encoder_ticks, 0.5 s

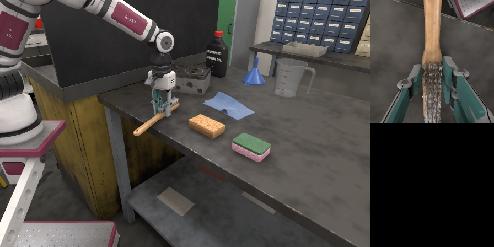R joints 118 40 48 100 -35 56 -27, 371 -521 886, 0 0 -100, 50 87 0, 29. Torso joints 316. Camera -402 -585 1281, 86 -2 -50, -2 -100 1
3390,2501,2592,3185,1655,2687,1742,29,316

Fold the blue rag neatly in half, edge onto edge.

3395,2501,2592,3193,1654,2673,1741,20,316
